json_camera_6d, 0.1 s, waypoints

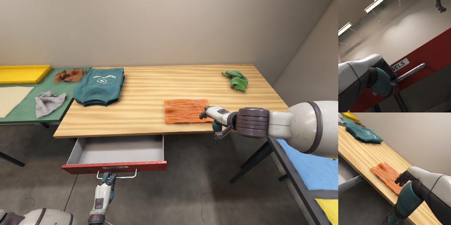R 189 73 656, -3 58 81, -28 -78 55, 119, tips 22 -12 152, 30 128 154, 6 128 155. L -293 342 735, -4 -23 97, 4 97 24, 0, tips 22 -52 152, 31 -65 154, 7 -64 152. Base. Head 0 49. Camera 1498, 0 -66 -75
{"right": {"position": [0.189, 0.073, 0.656], "rotation": [-0.958, 0.216, -0.187, -0.284, -0.784, 0.552], "gripper": 0.119, "thumb": [0.022, -0.012, 0.152], "index": [0.030, 0.128, 0.154], "middle": [0.006, 0.128, 0.155]}, "left": {"position": [-0.293, 0.342, 0.735], "rotation": [0.998, -0.051, 0.024, 0.044, 0.971, 0.236], "gripper": 0.000, "thumb": [0.022, -0.052, 0.152], "index": [0.031, -0.065, 0.154], "middle": [0.007, -0.064, 0.152]}, "base": [0.000, 0.000, 0.000], "head": [0.000, 0.851]}

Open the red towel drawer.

{"right": {"position": [0.188, 0.073, 0.656], "rotation": [-0.959, 0.216, -0.182, -0.282, -0.784, 0.553], "gripper": 0.119, "thumb": [0.022, -0.012, 0.152], "index": [0.030, 0.128, 0.154], "middle": [0.006, 0.128, 0.154]}, "left": {"position": [-0.291, 0.365, 0.711], "rotation": [0.999, -0.044, 0.019, 0.039, 0.973, 0.229], "gripper": 0.000, "thumb": [0.026, -0.083, 0.136], "index": [0.028, -0.043, 0.143], "middle": [0.007, -0.057, 0.149]}, "base": [-0.001, 0.000, 0.001], "head": [-0.007, 0.851]}
